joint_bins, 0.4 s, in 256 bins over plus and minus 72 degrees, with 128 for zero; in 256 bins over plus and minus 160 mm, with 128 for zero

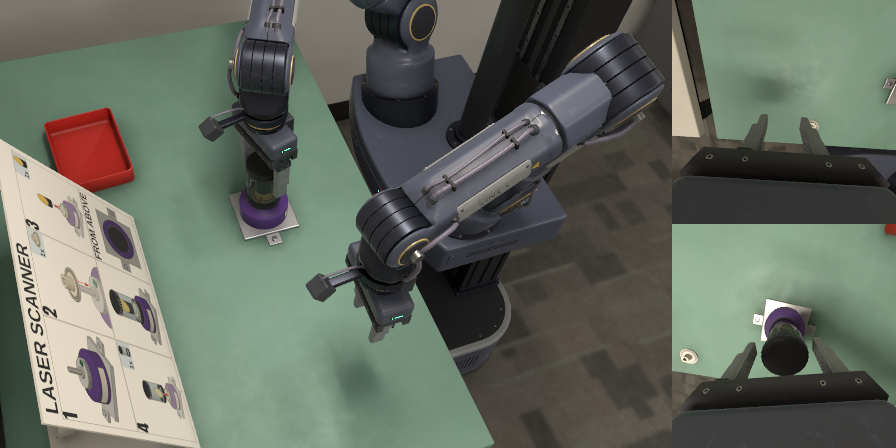R joints -19 46 39 81 -40 81 -132, 422 74 118, 0 0 -100, 29 -96 0, 80. L joints 16 2 -1 100 -20 73 -12, 365 384 144, 0 0 -100, 0 -100 0, 46. Torso joints 412. Base. Camera 640 760 1014, -27 -51 -82, -93 35 9

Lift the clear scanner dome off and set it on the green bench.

128 128 128 128 128 128 128 93 128 128 128 128 128 128 128 107 128 128 128 128
